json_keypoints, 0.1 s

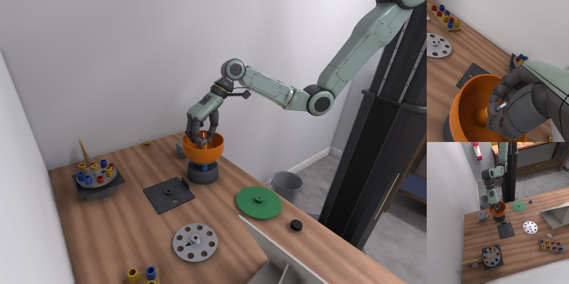R 697 -85 1014, 0 1 -100, 98 22 0, 19, tips 20 38 148, 32 77 150, 7 74 149, -13 48 74. Base. Camera 922 596 1401, -31 -82 -48, -94 34 3
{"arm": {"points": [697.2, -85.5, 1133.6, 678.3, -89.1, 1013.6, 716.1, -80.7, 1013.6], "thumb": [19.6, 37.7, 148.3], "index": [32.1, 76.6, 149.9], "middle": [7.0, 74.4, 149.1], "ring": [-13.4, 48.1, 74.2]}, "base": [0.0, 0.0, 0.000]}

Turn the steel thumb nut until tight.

{"arm": {"points": [698.2, -84.3, 1134.4, 686.0, -84.2, 1014.4, 709.8, -84.0, 1014.4], "thumb": [23.2, 67.9, 136.4], "index": [28.7, 59.6, 144.3], "middle": [6.9, 60.3, 142.9], "ring": [-13.4, 48.6, 71.3]}}
